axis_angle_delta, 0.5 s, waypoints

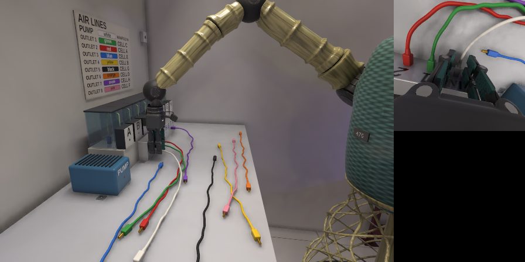R 853 -219 50, 0 0 -100, 15 99 0, 28. Base. Camera 689 628 379, 0 -96 -29, -100 0 1

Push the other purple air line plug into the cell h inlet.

position: -2.6 1.2 3.8; rotation: 0.57 -0.40 -0.71 0.1
base: -0.1 0.0 0.0
